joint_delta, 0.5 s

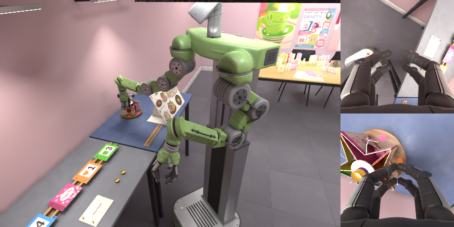R joints 64 42 10 40 140 106 23, 313 -747 111, -7 -12 -99, 51 85 -14, 0, tips 18 -6 146, 18 7 146, -18 7 146, -18 -7 146. L joints -4 -53 78 98 129 132 -73, 408 186 247, 33 2 -94, 84 -46 28, 24, tips 19 20 147, 18 -20 146, -18 -20 146, -18 20 146. Torso joints 837. Base. Camera 625 756 952, -36 -77 -53, -89 45 -4

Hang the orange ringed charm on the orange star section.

R502505495496503493502500t500502499i500497499m500496498r500504498 L500500500500500500500501t500500500i500500500m500500500r500500500 B500500500
